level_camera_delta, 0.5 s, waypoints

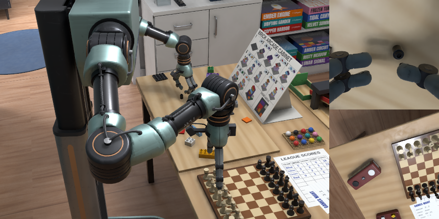R 114 782 930, 0 100 0, 0 0 100, 126, tips 0 -75 146, 12 74 147, -12 74 147. L 57 1045 1787, 1 100 0, -66 0 75, 26, tips 0 22 130, 12 -21 131, -12 -21 131. Base. Camera 1107, -2 54 84, 100 3 0

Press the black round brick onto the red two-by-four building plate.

R500500500 L485511516500498500501t500501500i500500500m500500500 B500500500
